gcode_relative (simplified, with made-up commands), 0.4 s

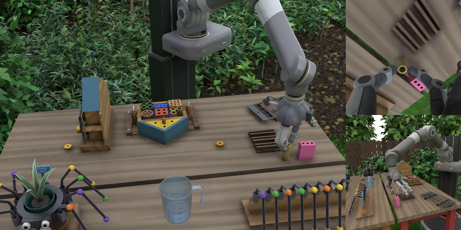R 716 -173 80, -1 7 -100, -13 99 7, 29, tips 0 -28 176, 30 124 157, 0 25 178, -30 124 157. Base. Camera 1219 -1091 863, -64 53 -56, 65 76 -4

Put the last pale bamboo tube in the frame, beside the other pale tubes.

G91 G1 X0.6 Y-0.4 Z-3.6 A0.0 B0.0 C0.0 S6.6
M100 (thumb) 0.0 1.3 0.0
M100 (middle) 0.0 -2.7 0.1
